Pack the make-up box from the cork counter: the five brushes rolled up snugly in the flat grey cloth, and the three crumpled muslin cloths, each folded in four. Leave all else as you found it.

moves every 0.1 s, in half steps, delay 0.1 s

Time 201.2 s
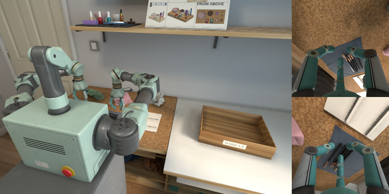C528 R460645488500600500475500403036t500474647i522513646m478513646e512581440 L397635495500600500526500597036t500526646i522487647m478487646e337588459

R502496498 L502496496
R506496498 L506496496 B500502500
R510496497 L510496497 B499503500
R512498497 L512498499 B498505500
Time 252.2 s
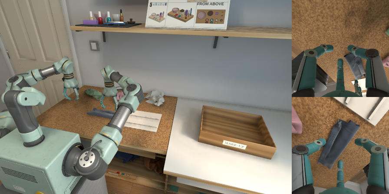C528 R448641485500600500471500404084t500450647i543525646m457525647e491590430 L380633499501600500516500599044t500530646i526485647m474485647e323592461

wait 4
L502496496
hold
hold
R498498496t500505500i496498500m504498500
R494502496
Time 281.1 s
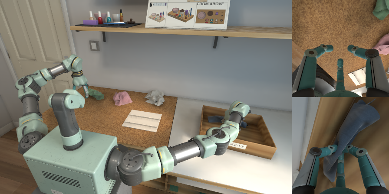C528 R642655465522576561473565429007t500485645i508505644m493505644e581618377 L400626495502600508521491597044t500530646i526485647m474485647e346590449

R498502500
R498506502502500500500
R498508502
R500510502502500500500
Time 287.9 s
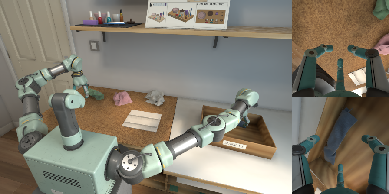C528 R641640454519587546471550419112t500436647i555532647m445532647e577605382 L400626496502600508521491597044t500530646i526485647m474485647e346590449

R470462532495504484500i496498500m504498500
R468466532495502484500i497498500m503498500
R466468532497502484500t500502500
R466472530497502484500t500503500
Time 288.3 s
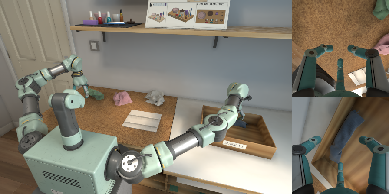C528 R636635460528586543474550418104t500438647i551530647m449530647e577603381 L400626496502600508521491597044t500530646i526485647m474485647e346589449

R466476532497504484500t500508500i496497500m504497500
R462480531491504487500t500511500i491495500m509495500
R457482535487504489500t500510500i496498500m504498500
R451482536484504493500i496498500m504498500
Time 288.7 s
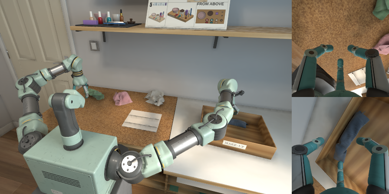C528 R631632466536585539476549416087t500449647i545526647m455526647e576600383 L400626495502600508521491597044t500530646i526485647m474485647e346589449

R449484538484504493500t500495500i497498500m503498500
R447486538484506493500t500501500i489494499m511494499
R447486538484506493500i498499500m502499500
R449488534483504491500t500509499i495497499m505497499
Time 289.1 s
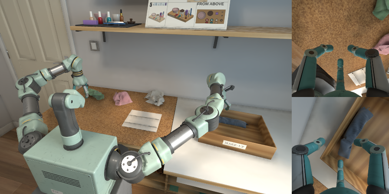C528 R622630473541586530476542412076t500450647i538522646m462522646e570596393 L400626496502600508521491597044t500530646i526485647m474485647e346589449

R454490531483504491500t500500499i502501500m498501500
R464492521482504493500t500499500i503501500m497502500
R475494514484506493500t500498500
R485496507i502501500
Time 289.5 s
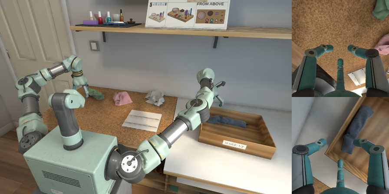C528 R616628477546587520475534409079t500451646i541523646m459524646e562594402 L400626496502600508521491597044t500530646i526485647m474485647e345589449

Rm499500500
hold
hold
hold
hold
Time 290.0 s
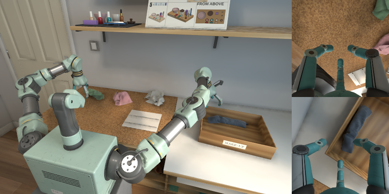C528 R615628478547587517475532409080t500452646i541524646m459524646e561593404 L400626495503600508521491597044t500530646i526485647m474485647e345589449

R500498496
hold
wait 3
R515500485510496505500t500492500i508505500m493504500
R534504472521494510500t500488500i511506500m489506500
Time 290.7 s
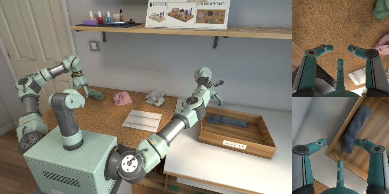C528 R616629478547587518475532409080t500451646i541524646m458524646e562594403 L399626496503600508521491597044t500530646i526485647m474485647e345589449

R549508462531492514500
R551510462533490514500i505503500m495503500
R549510468533490514500
R546512473533490514500
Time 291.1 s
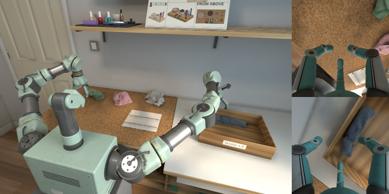C528 R622630473540586532476544413103t500440646i551529646m449529647e570597392 L400626495503600508521491597044t500530646i526485647m474485647e345589449

R542512479533490514500
R540514481533490514500
R537514483533492514500
R535514485531492514500
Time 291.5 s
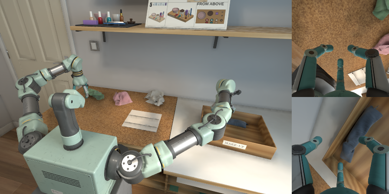C528 R631633470529580553476559423104t500440646i552530647m448530647e578605380 L400626495502600508521491597044t500530646i526485647m474485647e345590449

R531516488525494508500
R529516494518496501500
R526518500514500497500
R526520506512500497500
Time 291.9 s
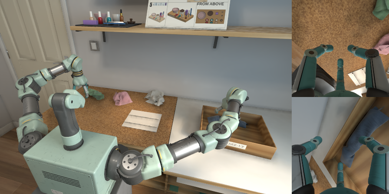C528 R636636469523573564476568431104t500440646i552530647m448530647e580610377 L400626495502600508521491597044t500530646i526485647m474485647e346590449

R523522510510500497500
R523524516510500495500
R520524522510500495500
R518524521510500495500
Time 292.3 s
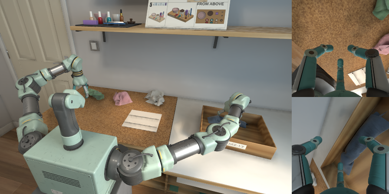C528 R641640471525568569477573435104t500440646i552530647m448530647e580613379 L400626495502600508521491597044t500530646i526485647m474485647e346590449

R513516515
R504506506504500498500
hold
hold
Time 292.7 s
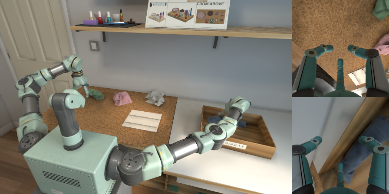C528 R644644474526565572479576439104t500440646i552530647m448530647e579616383 L400626496502600508521491597044t500530646i526485647m474485647e346590449

hold
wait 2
R496494498
R496494500
hold
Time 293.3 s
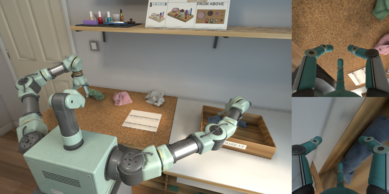C528 R644643474526565572479576439104t500440646i552530647m448530647e579616382 L400626495502600508521491597044t500530646i526485647m474485647e346589449

hold
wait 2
R496498498
R494502498
R494506496
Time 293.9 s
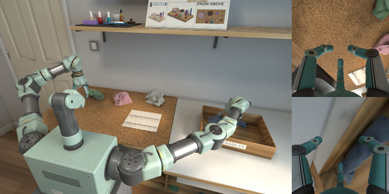C528 R644643474526565572479576439104t500440646i552530647m448530647e579616383 L400626495502600508521491597044t500530646i526485647m474485647e346589449

R496508496
R496506496
R496506498
R496506498
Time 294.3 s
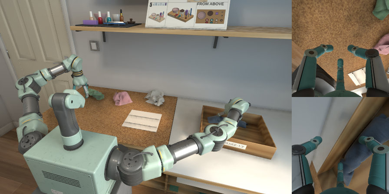C528 R644645474526565572479576439104t500440646i552530647m448530647e579617382 L400626495502600508521491597044t500530646i526485647m474485647e346589449

R496506498
R496506498
R496506498
R496506498
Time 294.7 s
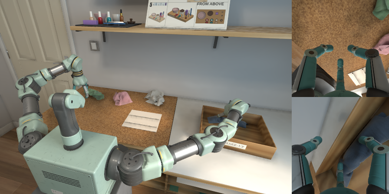C528 R644647474526564572479576439104t500440646i552530647m448529647e580618381 L400626495502600508521491597044t500530646i526485647m474485647e346589449

R496508498
R496510498
R498496498m500503500
Ri500502500m499504500
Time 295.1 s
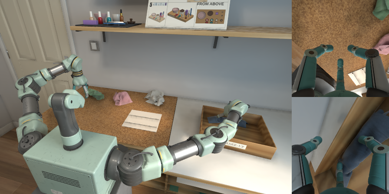C528 R644648474526564572479576439103t500440646i552529647m449526647e580619381 L400626495503600508521491597044t500530646i526485647m474485647e346589449

Rm499505500
R496496498m499504500
hold
Ri500499500
